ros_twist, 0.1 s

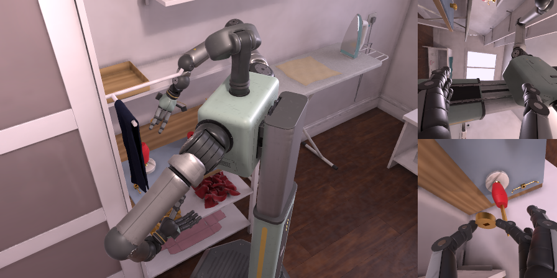R 525 -162 1004, 47 29 -84, -51 86 1, 32, tips 0 -27 145, 23 78 145, 0 22 146, -23 77 145. L 195 139 865, -32 -90 30, 19 25 95, 126, tips 0 76 145, 23 -74 147, 0 -74 147, -23 -74 147. Base. Camera -319 948 2004, 35 -69 -63, -90 -44 -2

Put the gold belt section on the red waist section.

right_twist: {linear: {x: 0.071, y: 0.137, z: 0.098}, angular: {x: 0.05, y: 0.06, z: 0.92}}
right_gripper: {position: 0.017}
right_thumb: {thumb_x: 0.000, thumb_y: -0.010, thumb_z: 0.010}
right_index: {index_x: 0.000, index_y: 0.000, index_z: 0.000}
right_middle: {middle_x: 0.000, middle_y: 0.020, middle_z: 0.010}
right_ring: {ring_x: 0.000, ring_y: 0.000, ring_z: 0.000}
left_twist: {linear: {x: 0.000, y: -0.003, z: 0.001}, angular: {x: 0.00, y: 0.00, z: 0.00}}
left_gripper: {position: 0.126}
left_thumb: {thumb_x: 0.000, thumb_y: 0.000, thumb_z: 0.000}
left_index: {index_x: 0.000, index_y: 0.000, index_z: 0.000}
left_middle: {middle_x: 0.000, middle_y: 0.000, middle_z: 0.000}
left_ring: {ring_x: 0.000, ring_y: 0.000, ring_z: 0.000}
cmd_vel: {linear: {x: 0.000, y: 0.000}, angular: {z: 0.00}}
